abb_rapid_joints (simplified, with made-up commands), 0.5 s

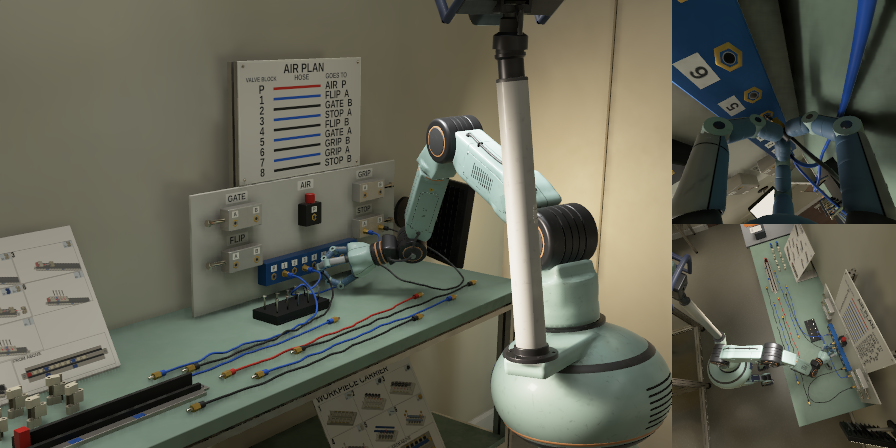R joints 24 54 90 116 58 83, 678 -112 50, 83 45 -34, -56 61 -56, 7, tips 0 -10 127, 11 4 132, -12 5 131. Torso joints 275. Base. Camera -790 1548 659, 63 -74 -21, -76 -65 1
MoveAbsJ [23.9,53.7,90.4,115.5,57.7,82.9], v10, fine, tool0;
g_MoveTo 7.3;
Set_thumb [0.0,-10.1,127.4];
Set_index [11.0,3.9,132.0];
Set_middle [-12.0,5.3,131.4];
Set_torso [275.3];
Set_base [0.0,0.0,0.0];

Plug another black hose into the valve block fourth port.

MoveAbsJ [24.3,53.8,88.3,114.1,57.0,85.1], v30, fine, tool0;
g_MoveTo 0.0;
Set_thumb [0.0,-6.5,128.0];
Set_index [-1.5,-0.9,122.5];
Set_middle [0.1,-0.2,123.4];
